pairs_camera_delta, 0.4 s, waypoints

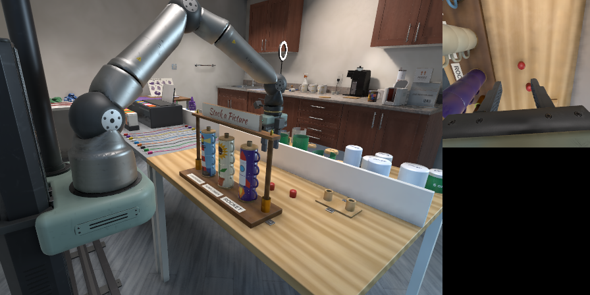R 181 -3 911, -2 95 31, 81 -17 57, 50. Base. Camera 455, 1 -95 -31

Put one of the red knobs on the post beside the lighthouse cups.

position x=+15 y=+117 z=+41 rotation rx=+0.7 ry=-0.5 rz=-0.2
